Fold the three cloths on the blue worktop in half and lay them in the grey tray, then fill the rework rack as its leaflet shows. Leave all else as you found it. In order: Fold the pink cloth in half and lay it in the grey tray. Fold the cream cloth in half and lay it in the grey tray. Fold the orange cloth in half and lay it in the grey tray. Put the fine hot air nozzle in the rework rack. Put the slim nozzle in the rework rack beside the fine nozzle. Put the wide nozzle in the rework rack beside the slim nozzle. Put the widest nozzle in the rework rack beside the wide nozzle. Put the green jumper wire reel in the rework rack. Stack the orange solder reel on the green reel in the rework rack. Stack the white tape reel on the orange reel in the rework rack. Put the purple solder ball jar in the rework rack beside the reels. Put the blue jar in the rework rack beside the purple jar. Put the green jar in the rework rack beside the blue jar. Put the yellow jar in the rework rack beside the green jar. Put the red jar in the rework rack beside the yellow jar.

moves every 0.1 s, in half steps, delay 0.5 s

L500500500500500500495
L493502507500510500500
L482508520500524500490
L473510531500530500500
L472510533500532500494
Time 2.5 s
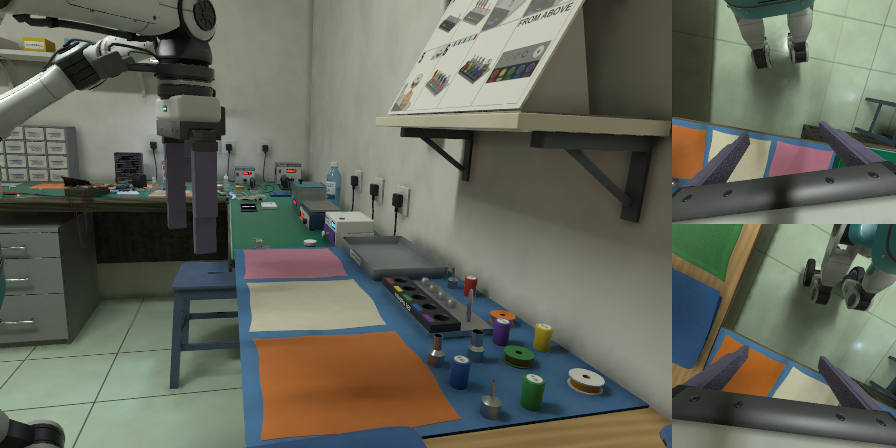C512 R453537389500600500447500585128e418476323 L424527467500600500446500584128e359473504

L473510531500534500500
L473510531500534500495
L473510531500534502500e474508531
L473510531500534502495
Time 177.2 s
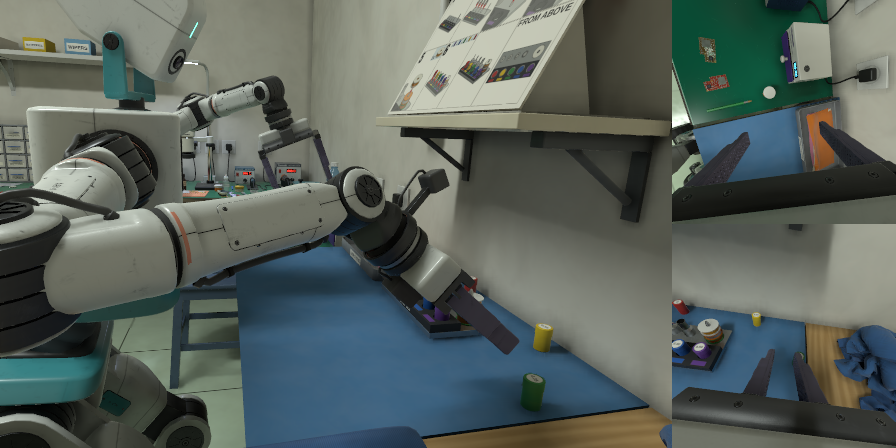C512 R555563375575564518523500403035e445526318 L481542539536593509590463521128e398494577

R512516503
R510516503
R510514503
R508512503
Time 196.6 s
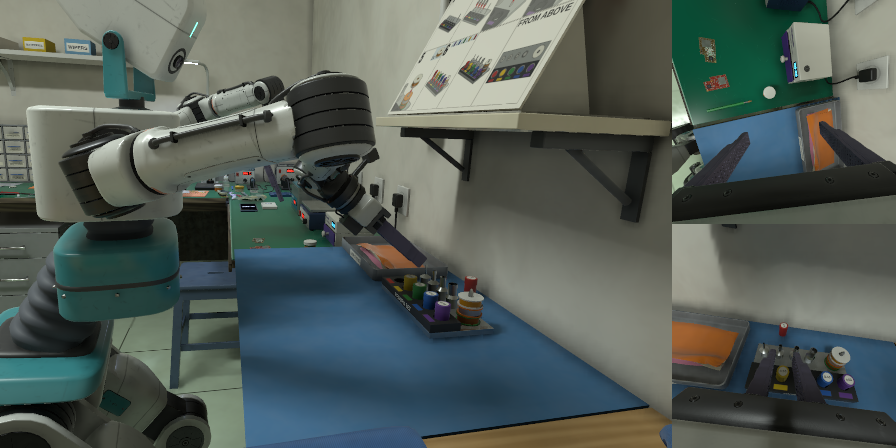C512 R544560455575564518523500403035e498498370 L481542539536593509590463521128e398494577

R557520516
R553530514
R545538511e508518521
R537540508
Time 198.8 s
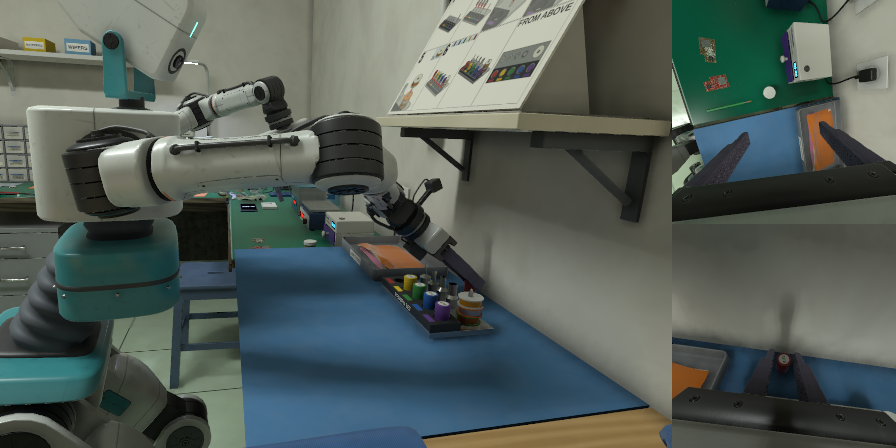C512 R574574463575564518524500403030e503508383 L481542539536593509590463521128e398494577

R500500500500500500494
hold
hold
R498488500
R494478501
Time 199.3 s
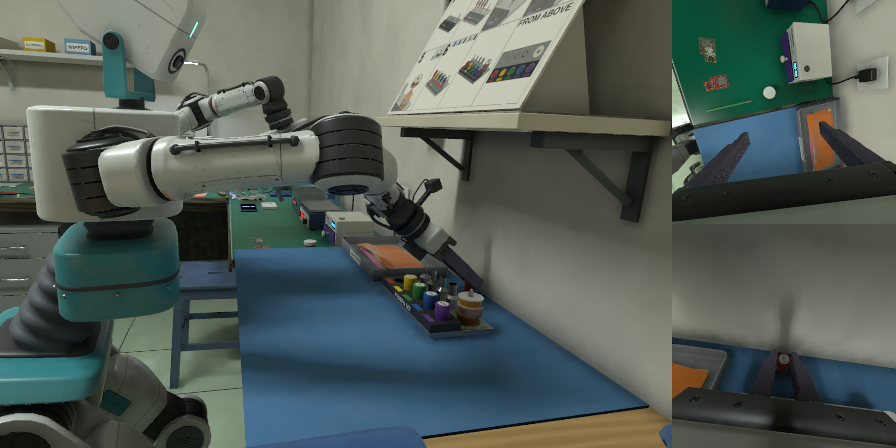C512 R574574463575564518523500403024e503508383 L481542539536593509590463521128e398494577

R488470501
R484468502
R479458504e494472497
R472454503
R463456504
R458464501
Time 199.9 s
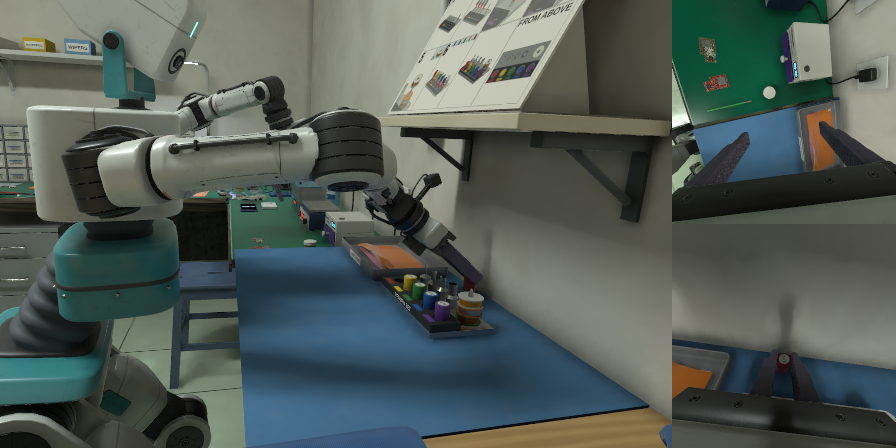C512 R572570464575564518523500403024e503506382 L481542539536593509590463521128e398494577

R452480499
R446492498
R442500498e496488496
R440500496e496488498
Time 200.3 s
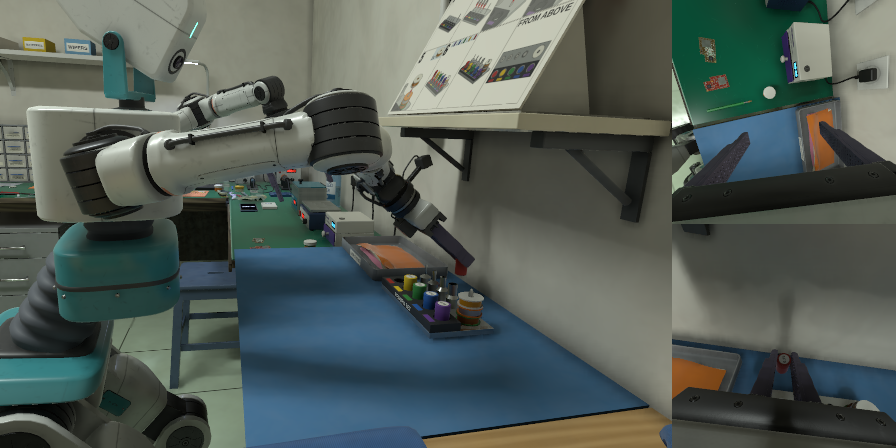C512 R566561464575564518524500403024e501500381 L481542539536593509590463521128e398494577

R444502498e498490502 L500500500
R452504501
R457506503
R464510502
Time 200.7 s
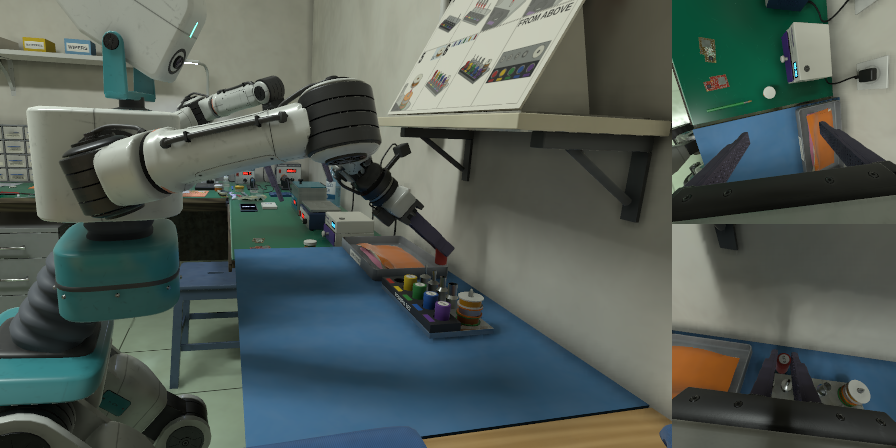C512 R554558464575564518524500403024e500498379 L481542539536593509590463521128e398494577

R470520499
R476530497
R488530499
R496522500
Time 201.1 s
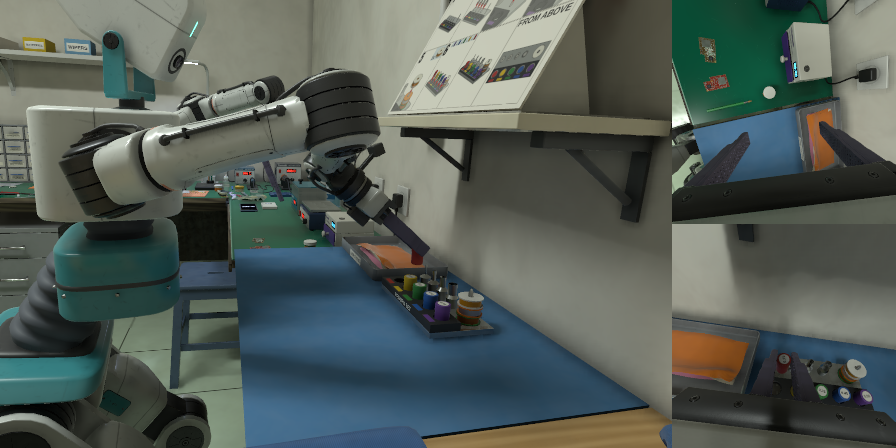C512 R543559464575564518524500403024e500496380 L482542539536593509590463521128e398494577

R500516500
R500510500
hold
hold
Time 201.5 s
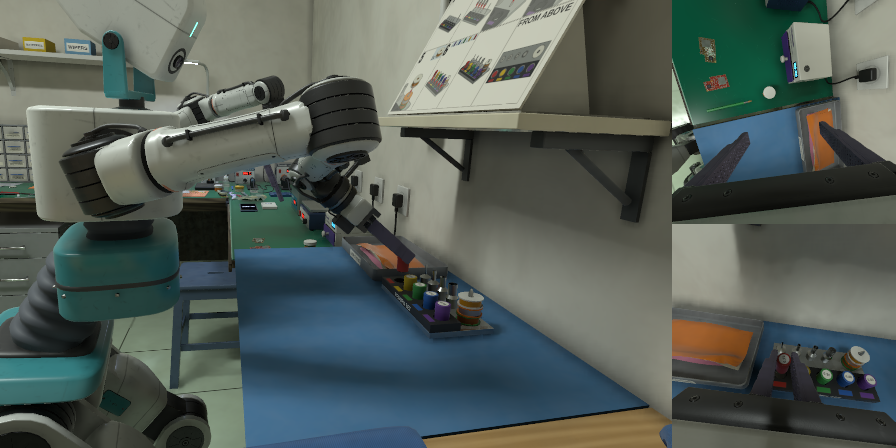C512 R538564464575564518523500403024e501499381 L482542539536593509590463521128e398494577

R500500500
hold
hold
R500504500
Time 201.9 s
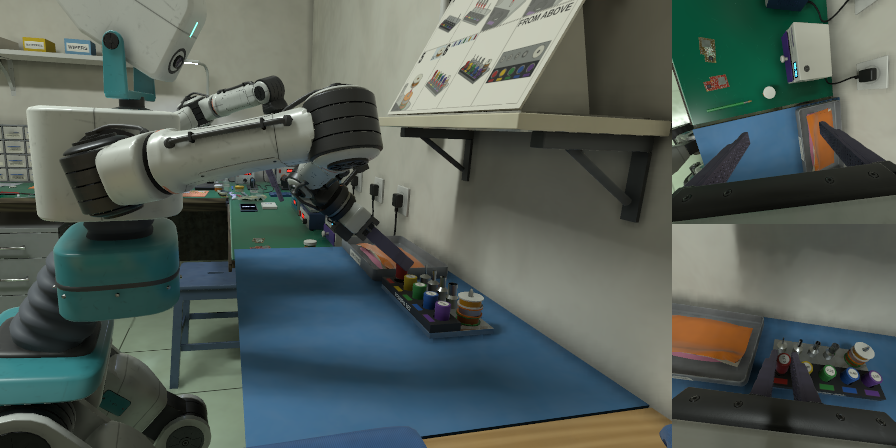C512 R538566464575564518523500403024e501500382 L482542539536593509590463521128e398494577

R500508500
R500510500
R500510502
R500510502
R500508500e500498504
R500504500
hold
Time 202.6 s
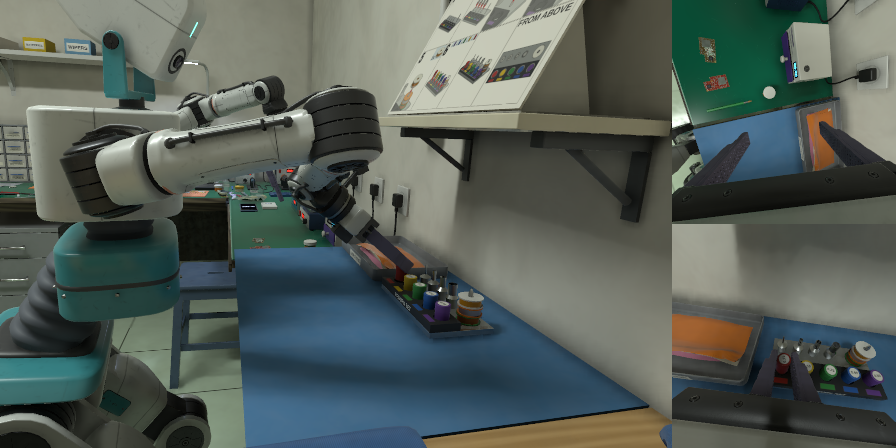C512 R538568464575564518523500403024e502501382 L482542539536593509590463521128e398494577

hold
R500504498
R500506498
R500508500
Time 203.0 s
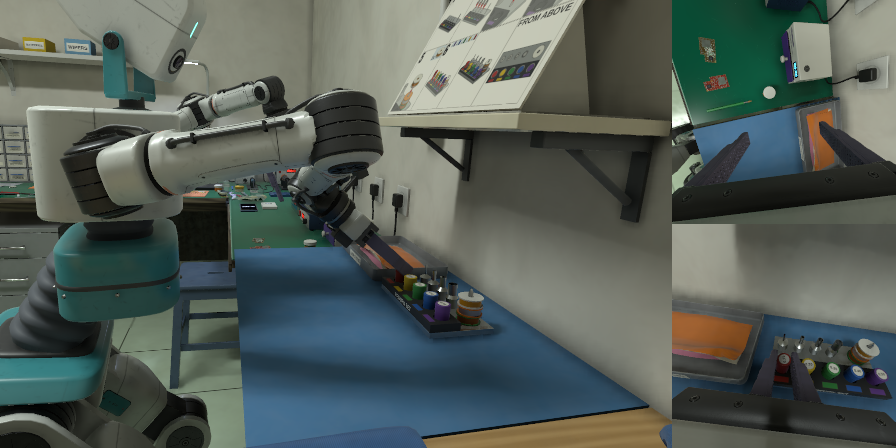C512 R538569464575564518523500403024e502501383 L481542539536593509590463521128e398494577

R500506500
R500506500
R500506500
hold
hold
